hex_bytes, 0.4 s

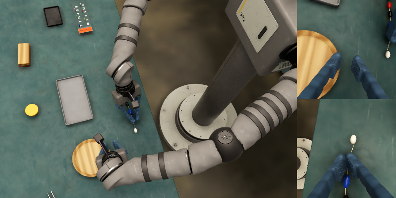R 64 1184 420, 25 89 -37, -83 -1 -56, 0. L -20 1154 296, -6 84 54, 94 -14 32, 20. Camera 1203, 9 92 39, 99 -10 0

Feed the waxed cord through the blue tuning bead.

81A7F47F3800800800FFF800800800800800800D6B
